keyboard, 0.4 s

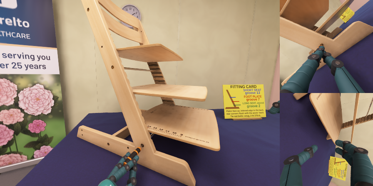R 389 121 292, -25 49 83, -16 -87 47, 46, tips 0 -32 145, 12 31 147, -12 31 146. L -17 285 325, 45 -4 89, 64 71 -30, 0, tips 0 -9 148, 12 -13 157, -12 -35 158. Base. Head 0 9. Camera 361, 0 15 99, 100 0 0

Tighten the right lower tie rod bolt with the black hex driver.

L> a1 f1 i1 j2 thumb 0 2 2 index 0 -1 0
